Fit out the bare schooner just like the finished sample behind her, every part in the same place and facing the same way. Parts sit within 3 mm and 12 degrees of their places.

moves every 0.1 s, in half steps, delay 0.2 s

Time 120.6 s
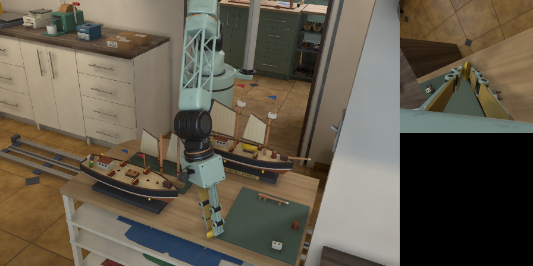C529 R520696464523595480448530580029e506528560

hold
hold
R502500499
R502496499
R502494499
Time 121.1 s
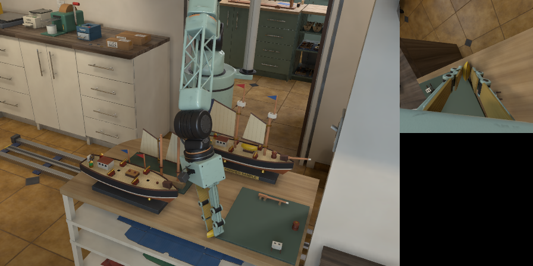C529 R520696464523595480448530580031e506528560

R502496499
hold
hold
hold
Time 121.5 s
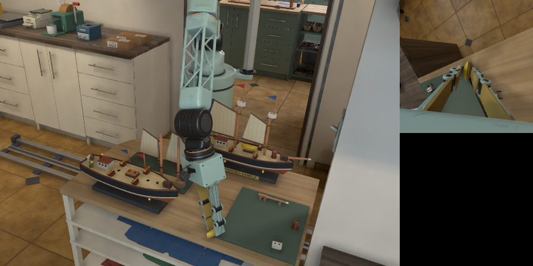C529 R520695464523595480448530580032e506528560

hold
R499500503500500500468
R497500503
hold
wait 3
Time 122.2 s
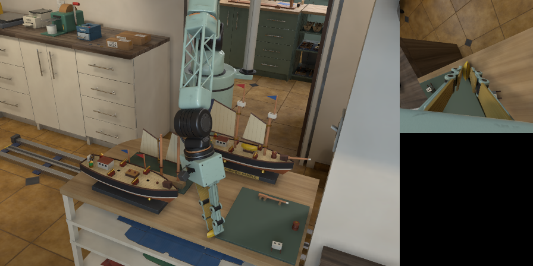C529 R520695464523595480448530580024e506528560

hold
R495486504
R490470508
R483448512502506499500
R475434513503510501500
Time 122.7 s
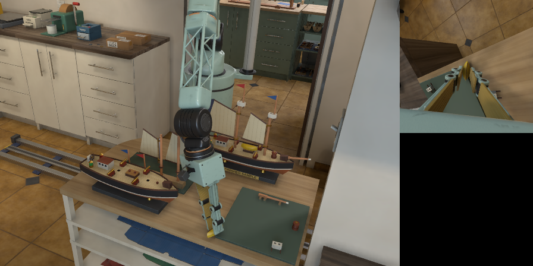C529 R520695464523595480448530580024e506527561

R461424523506514504500
R447426530506520506500
R433432539507528508500
R426442544510534511500
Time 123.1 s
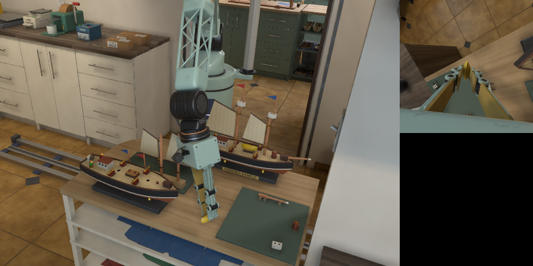C529 R514681468521595478454529584024e504516568

R419450548515540512500
R415458549517544513500
R413466550517548513500
R412470553519550513500
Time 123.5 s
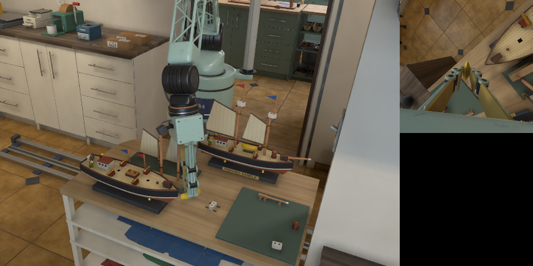C529 R496666478509598480479521595024e499501580

R410474553520548510500
R410478553518546509500
R408484554518540509500
R408490554515534508500
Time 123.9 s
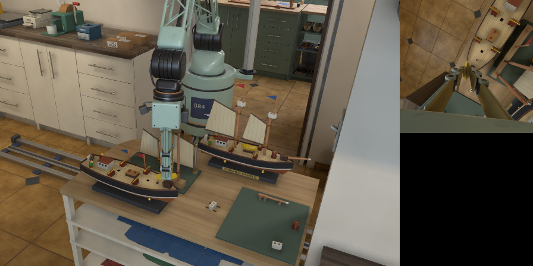C529 R479660488499599489510511599024e495497584

R415502549512526504500
R426514544509520503500
R445528531508514504500
R466536520505510503500
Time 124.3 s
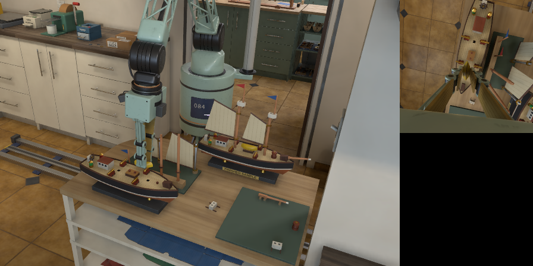C529 R457658501494600500537502593024e484497587

R484534509503506503500
R495526504
R498514501
R500506500
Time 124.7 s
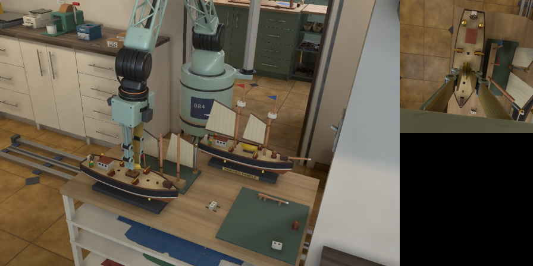C529 R451665504493600504543500590024e481501584

R500504500
R500502500
hold
hold
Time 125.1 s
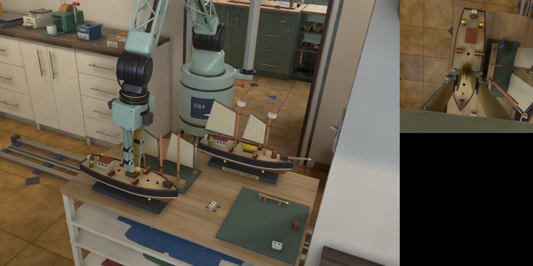C529 R451667504493600503543500590024e481501583

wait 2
R502504499
R502506499
R502508499
R500508500
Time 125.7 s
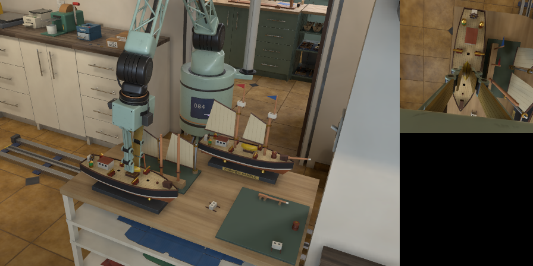C529 R451667504493600503543500590024e481502583

R500510500
R501510502
R501514502
R500516500
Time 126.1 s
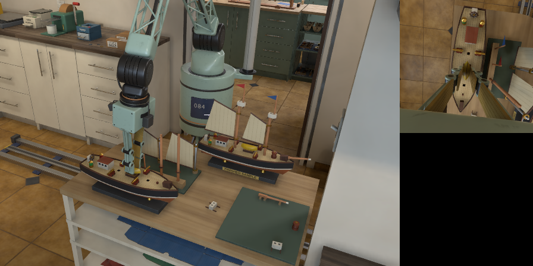C529 R451668504493600503543500590024e481502583

hold
R500500500
hold
hold
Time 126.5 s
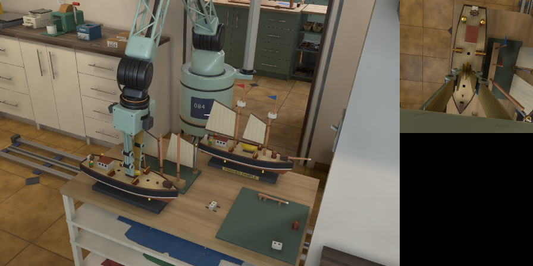C529 R451670504493600503543500590024e481503582

hold
hold
hold
R500500500500500500510
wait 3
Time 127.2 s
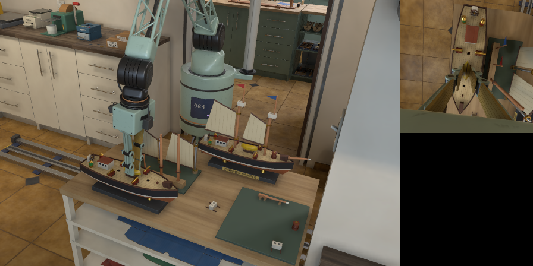C529 R451670504493600503543500590030e481503582

hold
hold
R500474500
R504450499
R526438496
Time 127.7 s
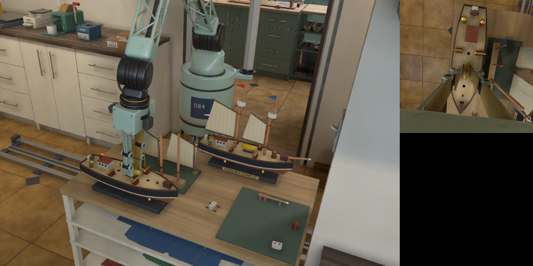C529 R451669504493600503543500590034e481502583

R550446485501498497500
R577462478501496497500
R592478471499496496500
R604490470499496496500
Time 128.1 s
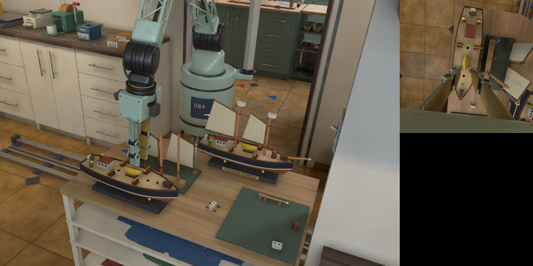C529 R461657502494600503542500591034e488496587

R604498470498496494500
R604504470497494492500
R602506470497494492500
R602508472497494491500
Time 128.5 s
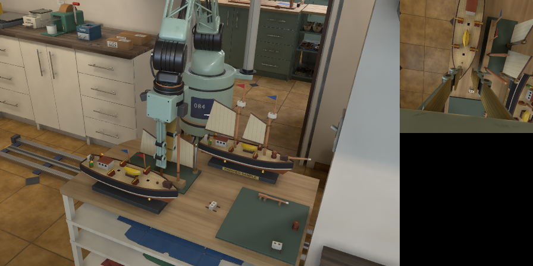C529 R484656495496600501538500592034e500496584

R602510472496492489500
R602512470496490489500
R604512470496490489500
R602514470496492487500
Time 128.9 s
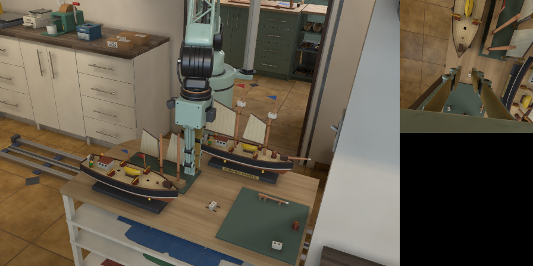C529 R507658489501600500533500595034e510499581

R602516470496492487500
R602516470496490487500
R602518472496490487500
R600520471496492487500
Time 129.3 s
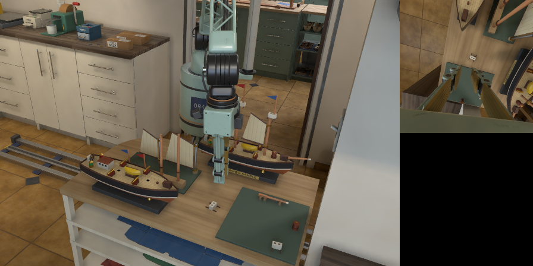C529 R530661483508600499526499597034e520503577

R600520471496492489500
R602522470496492489500
R600526471497494491500
R597530470495496491500
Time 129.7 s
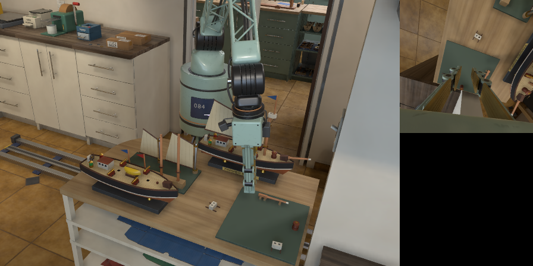C529 R549664478514599498520499598034e527508574

R598534471495496491500
R589538475
R577542477498498494500
R558544483498498494500
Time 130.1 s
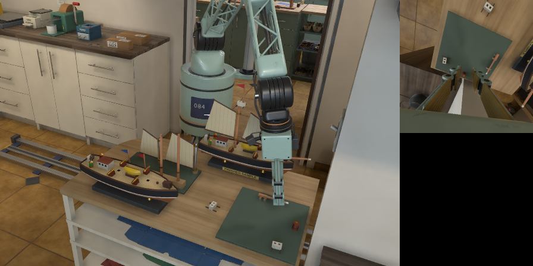C529 R571671472518598498517499599034e538517568

R537542490496498495500
R518534496
R506524498
R499516498
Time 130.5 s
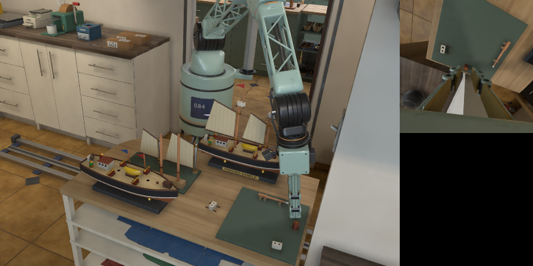C529 R583681469520598498515499599034e546527564

R500510500
R500504500499500498500
hold
hold
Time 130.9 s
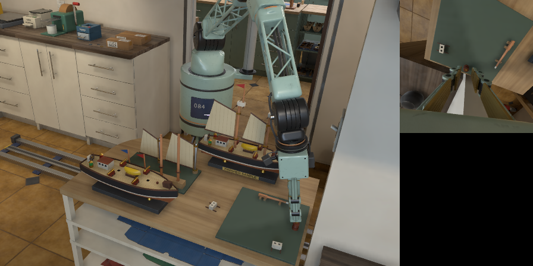C529 R583683469520598497515499599034e546528563

hold
hold
R499526498
R499548498
R501550497
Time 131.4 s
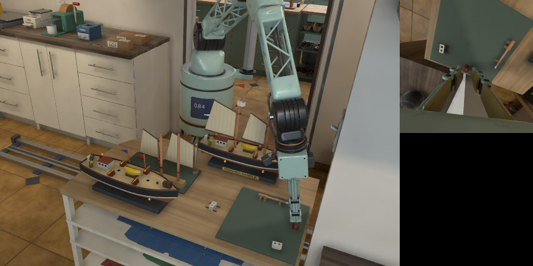C529 R583685469521598497515500599034e546529562

R500530500498500501500
R500518500
R500514500
hold
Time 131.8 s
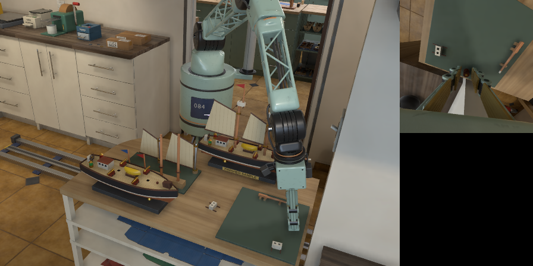C529 R583693469521598497515500599034e547534560

hold
hold
hold
hold
R500500500500500500466
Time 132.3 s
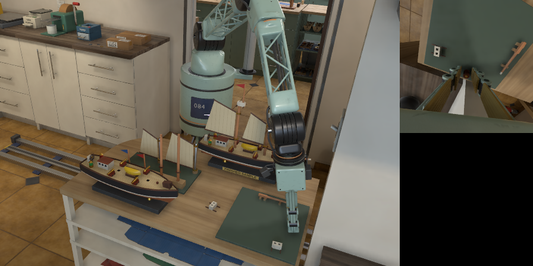C529 R583694469521598497515500599034e547534560

hold
hold
hold
hold
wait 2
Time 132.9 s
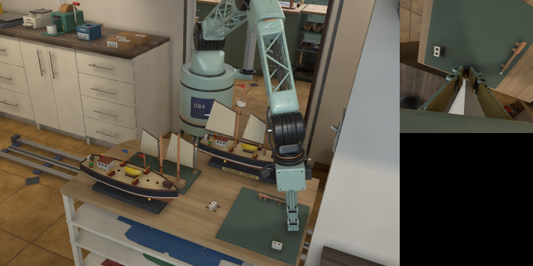C529 R583694469521598497515500599019e547534560

hold
R500470500
R496438501
R477420506500498500500
R453428510502496499500
R428440518504494499500
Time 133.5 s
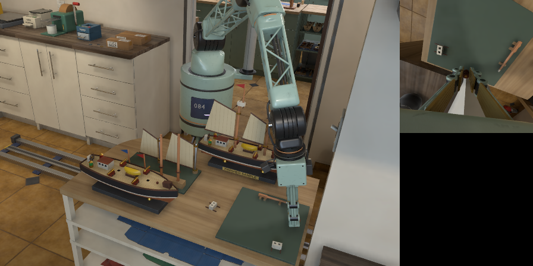C529 R583687469521598496515501599019e546530562

R410450520502492499500
R399460521503490501500
R396466524504490501500
R394472523505488503500
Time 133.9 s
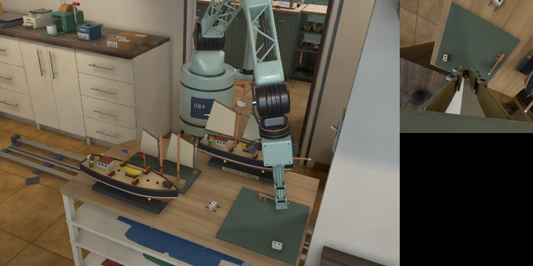C529 R568673472521598496511502599019e536518568

R394478523503486503500
R394480525503486501500
R394480525503484501500
R392482523503482501500
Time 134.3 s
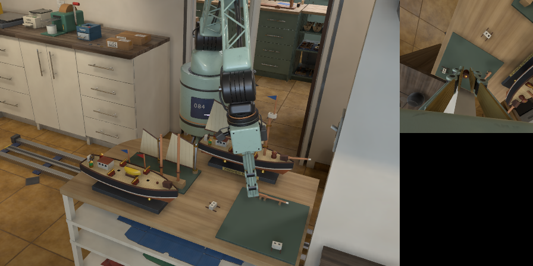C529 R545666477522598498502501600019e523511571

R394484523503484503500
R393486525503484503500
R393488525503484503500
R392492523503486501500
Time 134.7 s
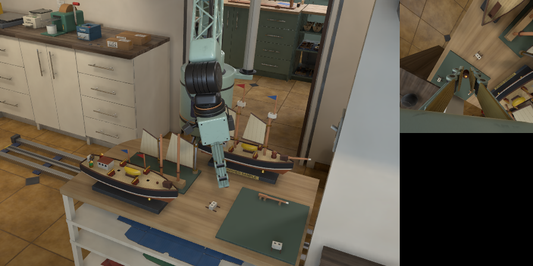C529 R519661482522598502489501599019e505506575

R394494523501486502500
R392496523501488502500
R394500525501490504500
R400508523503492503500
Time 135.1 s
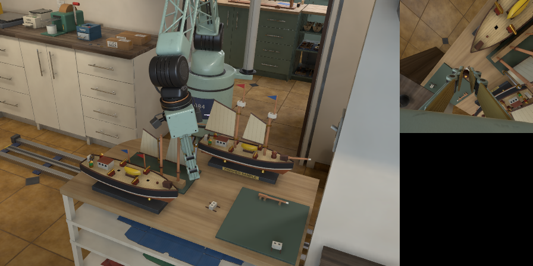C529 R495659487522598504478501597019e492506577

R410518520503494503500
R429530515501496502500
R451536510
R474530504
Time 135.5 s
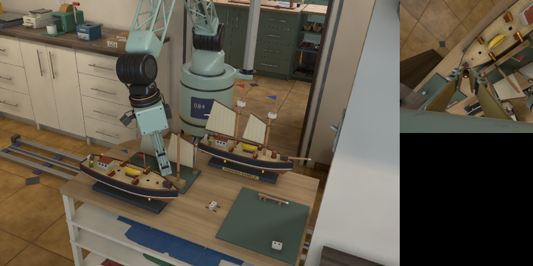C529 R474662492521598506472500596019e480509577

R491524503501498504500
R501516502
R502510499
hold
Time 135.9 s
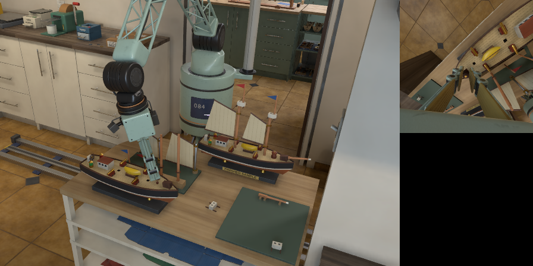C529 R469668493521598507471500596019e478512576

hold
hold
hold
hold
R500506500
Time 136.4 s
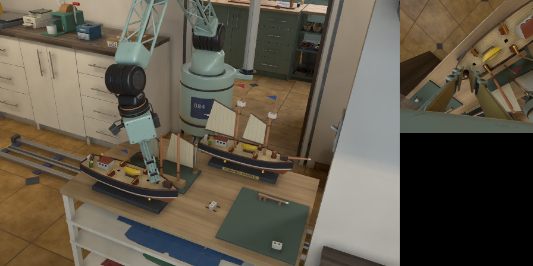C529 R469669493520598507471499596019e479512576

R500510500
R500512500
R500510500
R500506500498500501500
hold
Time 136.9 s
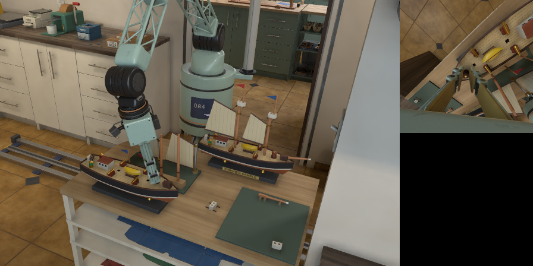C529 R469670493520598507471499596019e478513575

hold
R499506503502520499500
R499506504500542500500
R498506507498548501500
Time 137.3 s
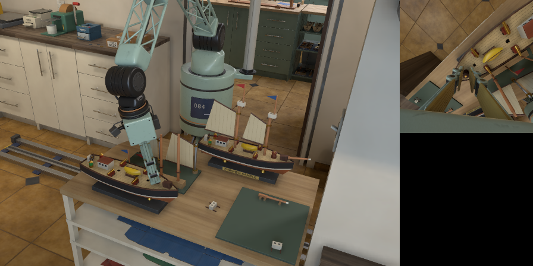C529 R469670493520598506473500596019e478512575

R500506506501544502500
R499506503504526501500
R500506500504508501500
hold
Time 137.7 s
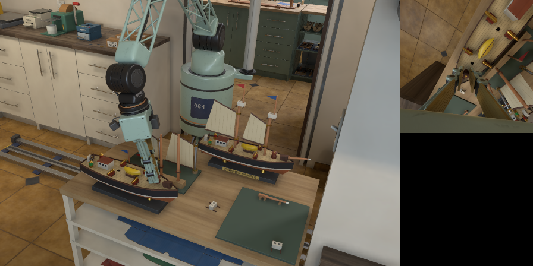C529 R469671494521598498504501600019e477508579

hold
R499506504498522501500
R500506506500542500500
R500506506500546500500
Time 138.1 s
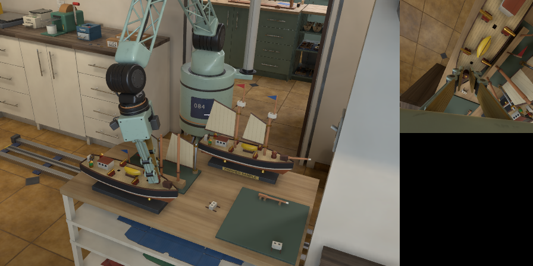C529 R469671494521598499507500600019e477509578

R501502504502544499500
R501498504500526500500
R501498502501508502500
hold
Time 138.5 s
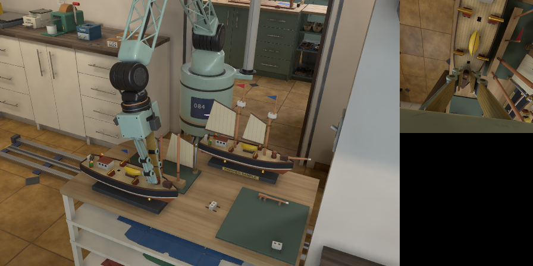C529 R469671495520598491542500591019e478504582

hold
hold
R500502500
R500504500
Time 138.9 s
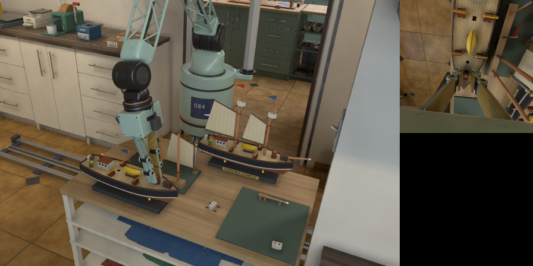C529 R469671495519598492543500590019e479505581

R500508500
R500508500500500500500
R500508500
hold
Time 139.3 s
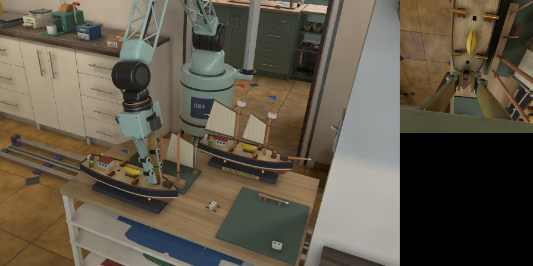C529 R469672495519598491543500590019e478505581

hold
hold
R500500500
hold
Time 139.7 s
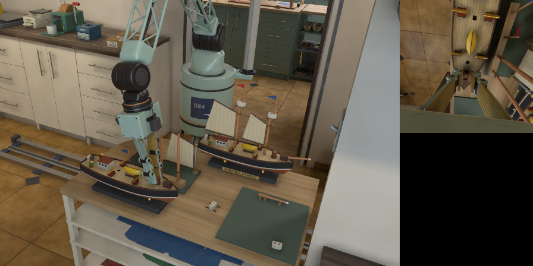C529 R469672495519598491543500590019e478505581

R500500500500500500500
hold
R500500500500500500510
hold
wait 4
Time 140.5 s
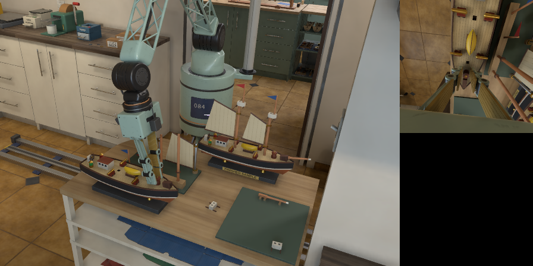C529 R469672495519598491543500590029e478505581

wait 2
R500472500
R503446501500498500500
R525432504501486502500
R551444502503470501500
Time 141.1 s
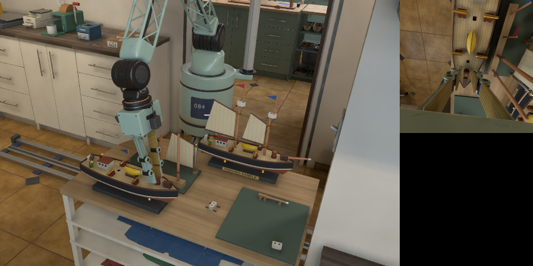C529 R470666495519598491542500591029e479502584

R580460505503458503500
R597480506503448503500
R601494504503440503500
R590502506501434504500
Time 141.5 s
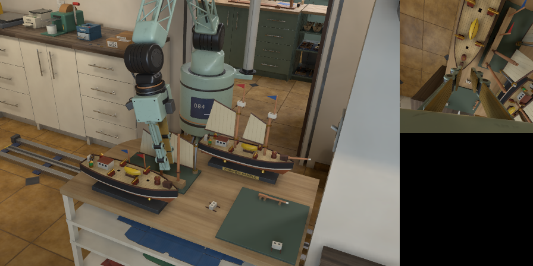C529 R485657497518598497514501599029e490496586

R580504507501432502500
R573506505501434502500
R564508502499434503500
R563508504499434503500
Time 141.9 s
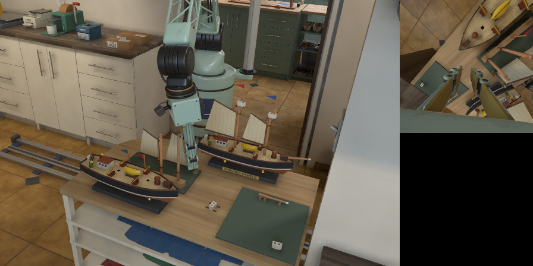C529 R503658498514599505463500593029e502497583

R558508504499434503500
R556510502499434503500
R554508503497434503500
R554508503496434501500
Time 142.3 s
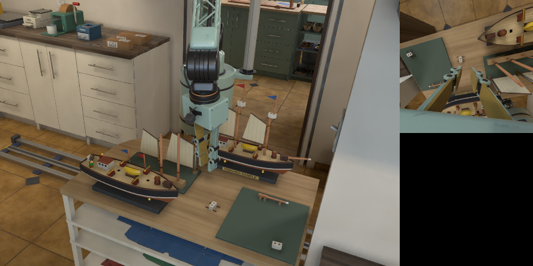C529 R515659499508599509426500567029e510498581

R554508505496436501500
R552510504496436501500
R556510502496434499500
R556512502496434499500
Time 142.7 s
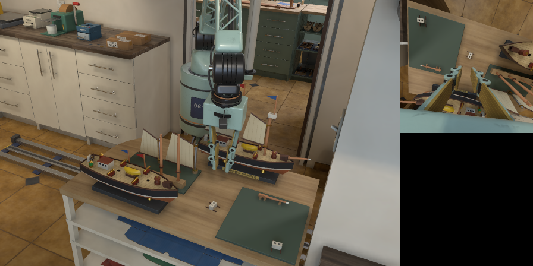C529 R528661500501600509401500515029e523499581

R558512504496434499500
R563514504495434497500
R565516504495436497500
R571520504495436497500
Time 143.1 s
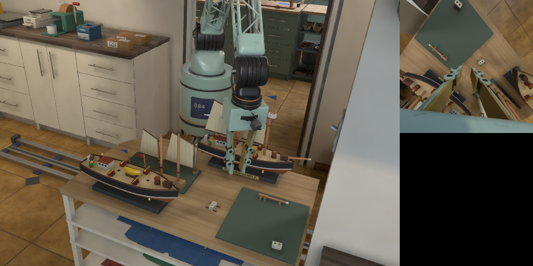C529 R540664501498600506404500470029e530499581

R582526504496434495500
R589532506496436495500
R584540506497448497500
R575544504497458497500
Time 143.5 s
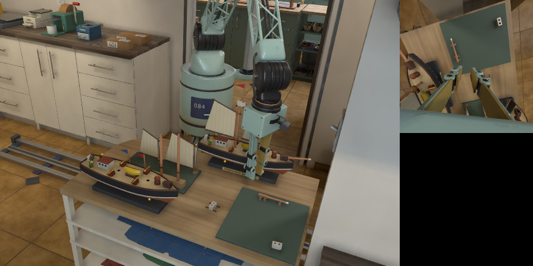C529 R556669502498600502431500427029e540500582

R554546503499470496500
R532544502498480494500
R515534501498488494500
R504524501499494496500
